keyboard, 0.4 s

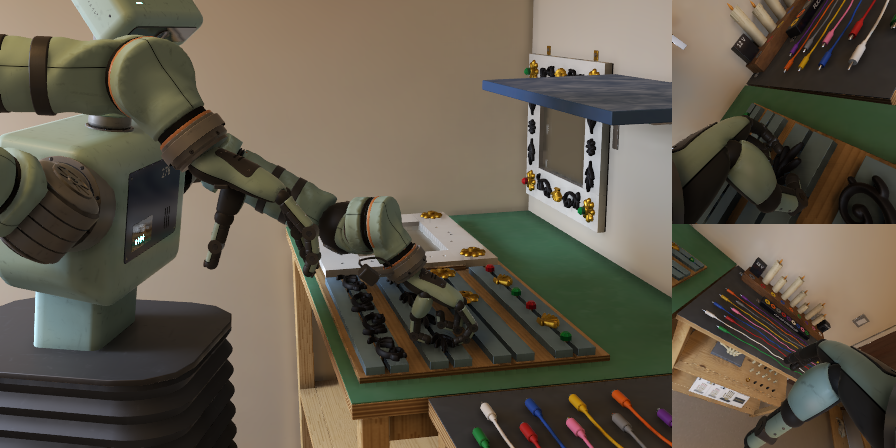R -80 233 785, 0 100 0, 98 0 -21, 81, tips 13 -10 103, 18 89 104, 3 90 105. L 138 472 1139, 0 100 0, -99 0 17, 18, tips 14 -18 91, 14 -60 92, 5 -36 55. Base. Camera 495, -1 24 97, 100 3 0

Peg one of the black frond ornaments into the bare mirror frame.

L> r2 w1 x15 middle 0 -1 -1
